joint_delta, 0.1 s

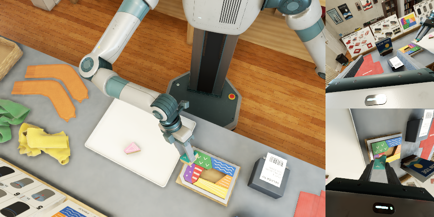R joints 63 26 -70 107 -121 76 -78, 626 12 122, 28 40 -87, 40 78 48, 43. L joints -1 37 59 135 86 -89 157, 453 484 342, 88 -34 -33, -42 -89 -19, 128. Torso joints 795. Base. Camera 905 39 1115, -40 -16 -90, -27 96 -4

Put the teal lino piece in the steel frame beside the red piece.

R581364444319583611419493 L500500500500501500499500 B500500500
